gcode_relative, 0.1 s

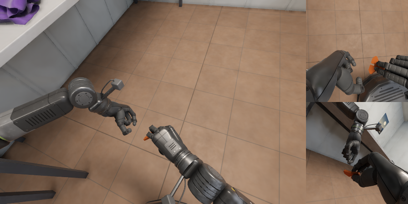R 465 123 500, 39 53 -75, 47 59 66, 1, tips 15 39 124, 24 55 125, 5 54 125, -10 43 56, -22 42 51. L 472 200 506, -55 -52 -65, -75 -4 66, 22, tips 17 -21 106, 17 -72 108, 6 -43 74, -10 -40 66, -21 -39 59. Base. Head 15 30. Camera 331 25 999, 47 22 -86, 22 -97 -13

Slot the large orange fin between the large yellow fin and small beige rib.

T1 G91 G1 X-1.8 Y3.5 Z-0.8 A0.5 B-0.5 C0.3 S0.0
T2 G91 G1 X0.4 Y-0.1 Z0.1 A0.0 B0.0 C0.0 S22.0
